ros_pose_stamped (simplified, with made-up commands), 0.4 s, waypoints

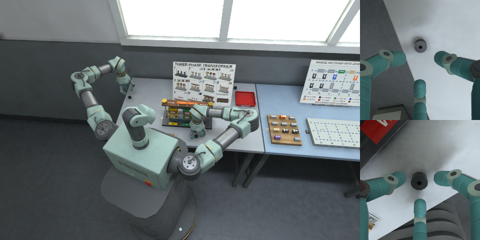R 387 -111 34, 0 0 -100, -78 -62 0, 42, tips 0 -29 146, 25 14 146, -25 14 146. L 499 487 90, 0 0 -100, 56 -83 0, 43, tips 0 29 147, 25 -15 147, -26 -15 146. Base. Camera -287 -358 1175, 52 28 -81, 43 -90 -3
right_pose: {position: {x: 0.3869, y: -0.1110, z: 0.0340}, orientation: {x: -0.900, y: 0.436, z: 0.001, w: 0.001}}
right_gripper: {position: 0.0416}
right_thumb: {thumb_x: 0.0000, thumb_y: -0.0288, thumb_z: 0.1463}
right_index: {index_x: 0.0251, index_y: 0.0144, index_z: 0.1462}
right_middle: {middle_x: -0.0247, middle_y: 0.0144, middle_z: 0.1465}
left_pose: {position: {x: 0.4987, y: 0.4867, z: 0.0896}, orientation: {x: 0.955, y: 0.296, z: 0.001, w: 0.000}}
left_gripper: {position: 0.0426}
left_thumb: {thumb_x: 0.0000, thumb_y: 0.0293, thumb_z: 0.1466}
left_index: {index_x: 0.0251, index_y: -0.0145, index_z: 0.1466}
left_middle: {middle_x: -0.0256, middle_y: -0.0150, middle_z: 0.1464}
base: {forward: 0.0000, left: 0.0000, turn_left: 0.000}

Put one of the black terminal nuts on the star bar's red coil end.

right_pose: {position: {x: 0.3866, y: -0.1107, z: 0.0163}, orientation: {x: -0.900, y: 0.435, z: -0.001, w: 0.002}}
right_gripper: {position: 0.0170}
right_thumb: {thumb_x: 0.0000, thumb_y: -0.0156, thumb_z: 0.1463}
right_index: {index_x: 0.0135, index_y: 0.0079, index_z: 0.1463}
right_middle: {middle_x: -0.0132, middle_y: 0.0074, middle_z: 0.1466}
left_pose: {position: {x: 0.4985, y: 0.4868, z: 0.0897}, orientation: {x: 0.955, y: 0.296, z: 0.001, w: 0.001}}
left_gripper: {position: 0.0424}
left_thumb: {thumb_x: 0.0000, thumb_y: 0.0289, thumb_z: 0.1464}
left_index: {index_x: 0.0248, index_y: -0.0143, index_z: 0.1465}
left_middle: {middle_x: -0.0254, middle_y: -0.0151, middle_z: 0.1466}
